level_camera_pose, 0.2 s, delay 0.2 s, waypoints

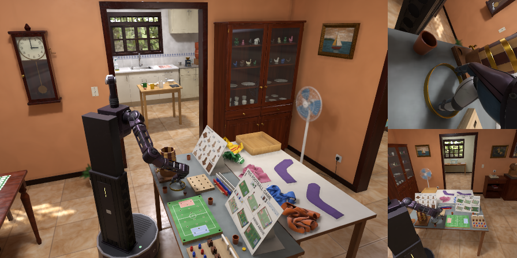R -134 1105 1606, 15 98 15, -75 2 66, 81, tips 14 3 105, 19 100 99, 4 99 104, -8 33 55, -18 33 50. Base. Camera 1127, -1 38 93, 100 2 0
R466776652515598515425502566081t500500500i500500500m500500500r500500500l500500500 B500500500

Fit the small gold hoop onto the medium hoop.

R466779652515598515424501565081i500500501
